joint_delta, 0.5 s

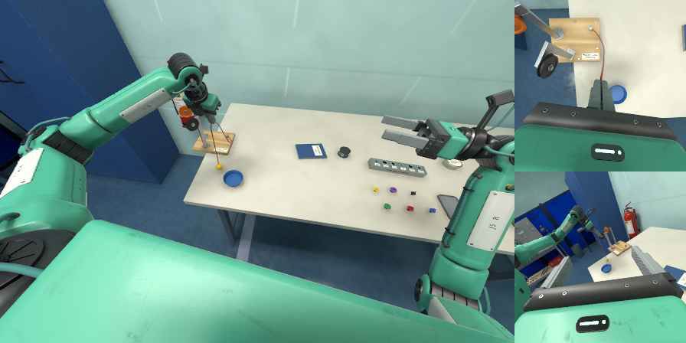R joints 27 26 8 117 -79 79 -17, 539 -202 400, 27 96 -7, 92 -28 -26, 110. L joints 69 56 -58 105 -111 93 36, 633 333 263, 33 -1 -95, -11 -99 -3, 1. Torso joints 675. Camera 128 20 659, 60 16 -78, 25 -97 0

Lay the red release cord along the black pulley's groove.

R500500500500500500500500 L496562518470547470320499
